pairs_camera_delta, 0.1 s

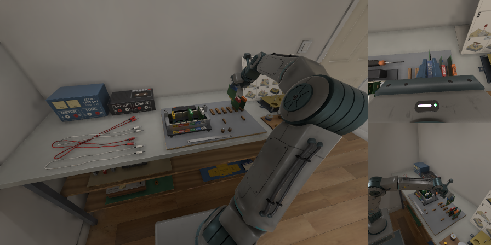R 281 -209 751, -15 13 98, 97 -15 17, 12. Base. Camera 505, 0 -76 -65

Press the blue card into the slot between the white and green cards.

position x=-38 y=-4 z=-33 grip=-12 | base forward=+0 left=+0 turn_left=+0.0
